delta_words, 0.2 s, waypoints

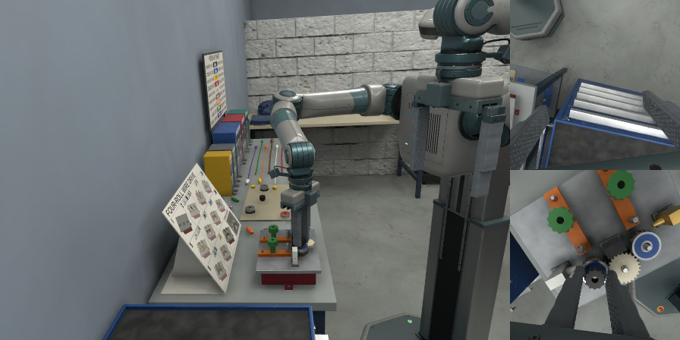R 106 558 971, 0 100 0, 66 0 75, 30. L 315 235 602, 0 100 0, 31 0 -95, 128. Base. Camera 684, -2 33 94, 100 5 0

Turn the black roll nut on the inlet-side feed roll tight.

R away 1 tipaway 0 open 10 L right 0 tipaway 0 B500500500
